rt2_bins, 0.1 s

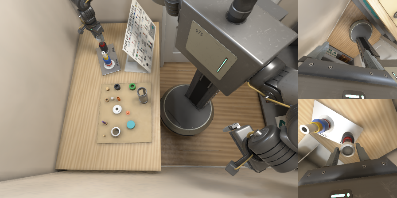R 367 -647 166, 0 0 -100, 35 -94 0, 51. L 304 317 471, -11 0 -99, -23 -97 3, 110. Base. Camera 530 178 1045, -17 -29 -94, -79 62 -5

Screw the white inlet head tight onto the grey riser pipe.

0 128 128 128 128 129 171 136 128 128 128 128 128 128 0 128 128 128
